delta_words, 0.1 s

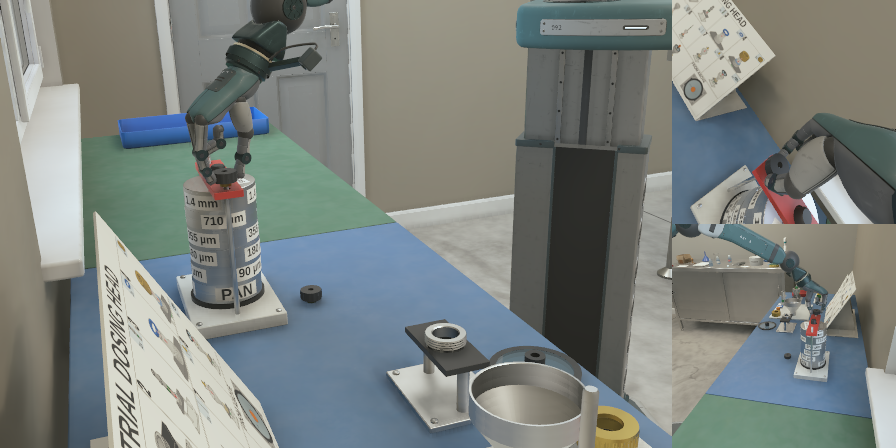R -163 262 968, 0 100 0, -81 0 -59, 16, tips 15 24 124, 16 65 126, 7 45 63. Base. Camera 494, -1 33 94, 100 4 0

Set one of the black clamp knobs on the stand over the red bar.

R right 1 down 1 near 1 tipaway 0 open 1t500498500i500502500m500500500 B500500500
